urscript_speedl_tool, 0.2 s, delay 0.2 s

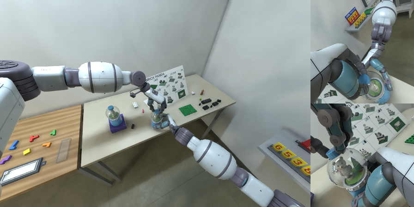R 16 656 463, -82 50 27, 31 -1 95, 72, tips 22 9 153, 30 100 155, 7 103 154. L 11 526 462, 0 100 0, -99 0 14, 24, tips 21 -35 153, 34 -80 155, 9 -78 154. Head 3 45. Camera 691, 0 71 71, 100 0 0

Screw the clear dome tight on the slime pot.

speedl(in_tool([-0.001, 0.000, -0.001, 0.00, 0.00, 0.00]), a=5) # right
rq_move(133) # right
set_thumb([0.000, 0.000, 0.000]) # right
set_index([0.000, 0.000, 0.000]) # right
set_middle([0.000, 0.000, 0.000]) # right
speedl(in_tool([-0.002, 0.002, -0.002, -0.03, -0.01, 0.07]), a=5) # left
rq_move(238) # left
set_thumb([0.003, -0.010, -0.005]) # left
set_index([-0.004, 0.005, 0.000]) # left
set_middle([0.003, 0.007, -0.001]) # left
set_head([0.00, 0.00])
